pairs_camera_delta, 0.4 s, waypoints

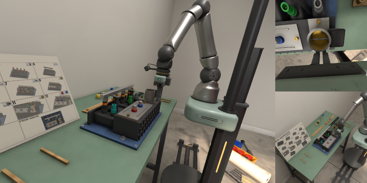R 108 35 700, -12 96 25, 39 -19 90, 9. Base. Camera 311, 12 -96 -26

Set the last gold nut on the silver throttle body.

position x=-2 y=+1 z=-2 rotation rx=-2.8 ry=+23.3 rz=+6.2 grip=-9 | base forward=+0 left=+0 turn_left=+0.0
